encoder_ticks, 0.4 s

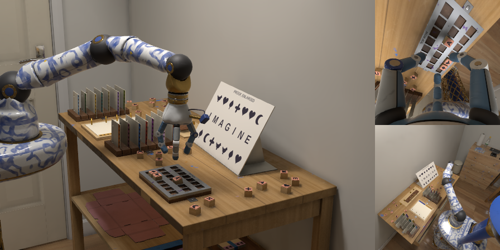R joints 26 64 -64 57 52 85 102, 417 -476 103, -5 0 -100, -100 -3 5, 55, tips 0 -36 147, 31 18 147, -31 18 147. Torso joints 533. Base. Camera -281 -1834 679, 45 84 -31, 88 -48 0
2349,2780,1318,2701,2636,3015,3213,55,0,-36,147,31,18,147,-31,18,147,533,0,0,2048

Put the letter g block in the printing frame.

2126,2663,1270,2905,2583,3007,3172,56,0,-36,147,31,18,147,-31,18,147,533,0,0,2048
